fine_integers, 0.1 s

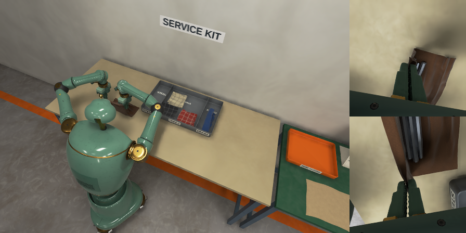R 478 49 116, -5 -1 -100, 100 -6 -5, 5. L 494 242 117, -10 1 -100, 99 -7 -10, 2. Base. Camera -352 -580 1287, 60 17 -78, 36 -93 7
47844,4944,11615,-22699,-21322,749,508,49429,24183,11682,-22478,-20877,1013,226,0,0,0

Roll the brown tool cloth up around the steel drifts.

47190,4997,11353,-22711,-21335,628,649,48789,24235,11414,-22321,-20920,996,0,2,18,0
